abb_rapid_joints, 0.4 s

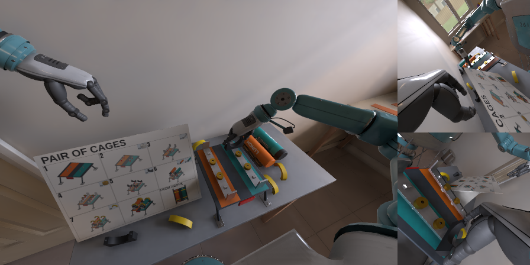R joints 62 76 -57 110 109 -58 -70, 460 -302 930, 28 1 -96, 5 100 3, 61, tips 16 -8 124, 16 92 127, 6 45 62. L joints 111 37 -78 82 121 -82 -38, 513 122 1133, 0 0 -100, -3 100 0, 19, tips 16 -22 124, 16 -70 125, 7 -43 74. Torso joints 270. Base. Head -21 43. Camera 160 -29 1330, 68 -26 -69, -35 -94 0
T_ROB_R: MoveAbsJ [62.1,76.3,-57.0,109.6,108.9,-57.7,-69.6], vmax, fine, tool0;
T_ROB_R: g_MoveTo 61.4;
T_ROB_R: Set_thumb [15.5,-7.7,124.4];
T_ROB_R: Set_index [15.8,92.2,127.5];
T_ROB_R: Set_middle [6.1,45.3,62.2];
T_ROB_L: MoveAbsJ [110.9,36.7,-77.7,81.6,120.7,-81.6,-38.4], vmax, fine, tool0;
T_ROB_L: g_MoveTo 19.3;
T_ROB_L: Set_thumb [15.8,-22.5,124.0];
T_ROB_L: Set_index [15.6,-70.5,125.2];
T_ROB_L: Set_middle [6.6,-43.1,73.6];
Set_torso [270.3];
Set_base [0.0,0.0,0.0];
Set_head [-20.7,43.4];

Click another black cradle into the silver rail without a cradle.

T_ROB_R: MoveAbsJ [63.9,76.6,-55.5,110.3,109.7,-60.2,-67.8], vmax, fine, tool0;
T_ROB_R: g_MoveTo 54.2;
T_ROB_R: Set_thumb [15.1,4.2,126.7];
T_ROB_R: Set_index [15.3,90.0,127.6];
T_ROB_R: Set_middle [6.1,43.3,73.2];
T_ROB_L: g_MoveTo 19.4;
T_ROB_L: Set_thumb [15.8,-22.4,123.9];
T_ROB_L: Set_index [15.5,-70.9,125.2];
T_ROB_L: Set_middle [6.6,-43.1,73.8];
Set_base [0.1,0.1,0.0];
